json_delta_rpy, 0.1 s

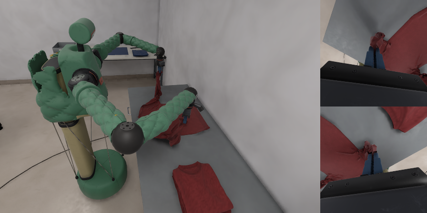R 690 -400 1119, 0 1 -100, -43 -90 -1, 4. L 688 399 1121, 1 0 -100, 43 -90 0, 4. Base. Camera 317 -1151 1814, 21 79 -58, 98 -21 5

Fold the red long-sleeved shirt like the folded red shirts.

{"right": {"position": {"x": 1.6, "y": 3.4, "z": 1.4}, "rotation": {"roll": 0.0, "pitch": 0.0, "yaw": 4.1}}, "left": {"position": {"x": 1.4, "y": -3.4, "z": 1.3}, "rotation": {"roll": 0.0, "pitch": 0.0, "yaw": -4.1}, "grip": 0.02}}
